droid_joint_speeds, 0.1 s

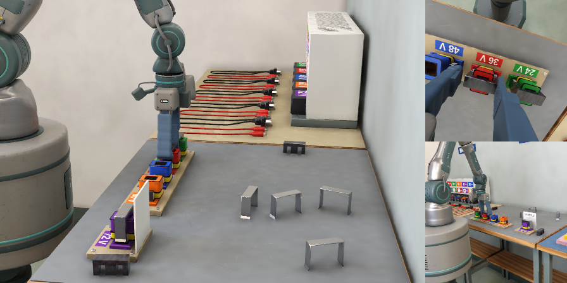R joints 13 22 134 0 23 11, 402 -83 56, 1 0 -100, 39 92 0, 64. Torso joints 163. Camera 152 -1392 481, 25 92 -29, 97 -26 0

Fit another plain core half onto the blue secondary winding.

[-0.03, -0.06, -0.01, 0.00, 0.06, 0.03, 0.28, 0.000]
